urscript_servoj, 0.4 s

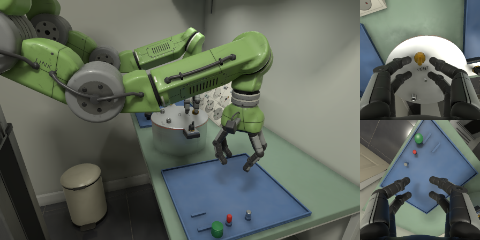R joints 12 -17 61 62 130 135 -6, 471 -280 148, 0 1 -100, -56 83 1, 39, tips 18 -28 147, 18 27 147, -18 28 146, -18 -28 146. L joints -13 7 39 61 129 136 -151, 538 93 147, 0 0 -100, -39 -92 0, 36, tips 18 26 147, 18 -26 146, -18 -26 146, -18 26 147. Torso joints 839. Base. Camera 141 -639 465, 39 83 -41, 90 -43 -1
servoj([0.2124, -0.2997, 1.0729, 1.0828, 2.2698, 2.3565, -0.1083]) # right
rq_move(176) # right
set_thumb([0.018, -0.028, 0.147]) # right
set_index([0.018, 0.027, 0.147]) # right
set_middle([-0.018, 0.028, 0.146]) # right
set_ring([-0.018, -0.028, 0.146]) # right
servoj([-0.2234, 0.1136, 0.6780, 1.0723, 2.2561, 2.3667, -2.6307]) # left
rq_move(182) # left
set_thumb([0.018, 0.026, 0.147]) # left
set_index([0.018, -0.026, 0.146]) # left
set_middle([-0.018, -0.026, 0.146]) # left
set_ring([-0.018, 0.026, 0.147]) # left
set_torso([0.839])
set_base([0.000, 0.000, 0.0000])

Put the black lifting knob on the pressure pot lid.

servoj([0.2117, -0.2788, 1.0156, 1.1210, 2.2676, 2.3593, -0.1097]) # right
rq_move(175) # right
set_thumb([0.018, -0.027, 0.147]) # right
set_middle([-0.018, 0.027, 0.146]) # right
set_ring([-0.018, -0.027, 0.146]) # right
servoj([-0.1482, -0.0122, 0.8716, 1.0999, 2.1135, 2.5553, -2.4905]) # left
rq_move(167) # left
set_thumb([0.018, 0.030, 0.147]) # left
set_index([0.018, -0.030, 0.146]) # left
set_middle([-0.018, -0.030, 0.146]) # left
set_ring([-0.018, 0.030, 0.147]) # left
set_torso([0.845])
set_base([0.000, 0.000, -0.0003])
